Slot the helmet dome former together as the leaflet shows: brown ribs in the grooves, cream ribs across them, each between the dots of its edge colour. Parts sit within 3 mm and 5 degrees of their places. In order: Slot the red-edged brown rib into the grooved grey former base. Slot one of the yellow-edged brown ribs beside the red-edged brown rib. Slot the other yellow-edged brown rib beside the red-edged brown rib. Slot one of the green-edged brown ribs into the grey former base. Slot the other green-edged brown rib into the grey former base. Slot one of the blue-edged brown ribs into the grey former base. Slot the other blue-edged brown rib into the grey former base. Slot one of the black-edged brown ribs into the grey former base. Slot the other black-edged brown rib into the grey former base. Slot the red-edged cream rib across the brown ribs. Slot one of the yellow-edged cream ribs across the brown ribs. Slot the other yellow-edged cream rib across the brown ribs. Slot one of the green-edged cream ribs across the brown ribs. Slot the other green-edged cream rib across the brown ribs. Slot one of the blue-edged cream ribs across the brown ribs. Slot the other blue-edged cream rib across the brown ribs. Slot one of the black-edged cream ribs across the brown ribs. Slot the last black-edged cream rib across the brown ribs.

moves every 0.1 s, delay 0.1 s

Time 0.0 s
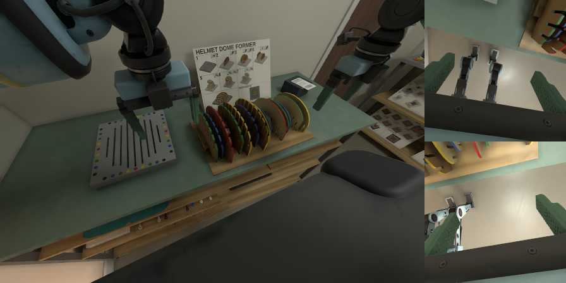C551 R586565341499600501592500538110e632522279 L472558309501600501592499539110e408516268 E477551

hold
B501500504
B503501513
B506503526
B509504538
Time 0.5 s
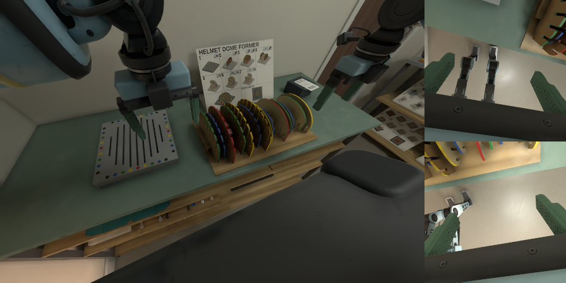C551 R586565341499600501592500538110e633522278 L472558309500600501592499539110e409516269 E477551

B511505550
B513506559
B515508567
B516508573
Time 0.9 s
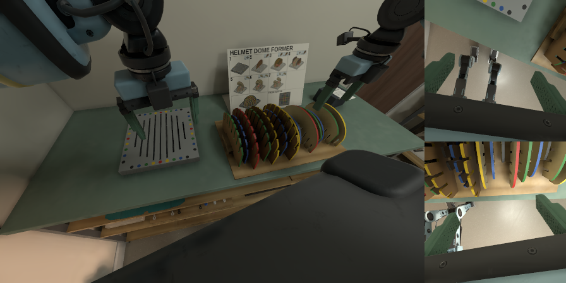C551 R586565341499600501592500538110e632522280 L472558309500600501592499539110e407516268 E477551

B517508576
B517508577
B517509575
B516508572
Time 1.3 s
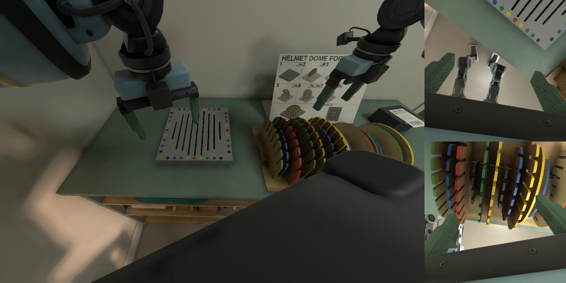C551 R586565341500600500592500538110e635521275 L472558309501600501592499539110e410516270 E477551

B515507566
B513506558
B511505548
B508504536
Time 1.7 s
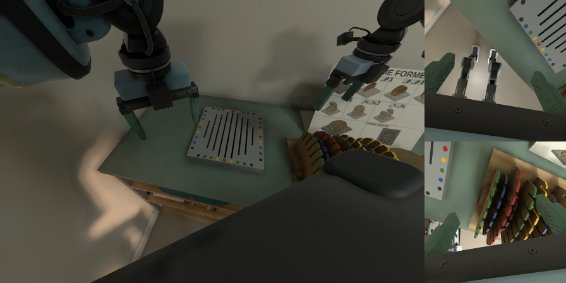C551 R586565340500600500592500538110e634521277 L472558309501600501592499539110e409516269 E477551

B505503524
B502501511
hold
hold
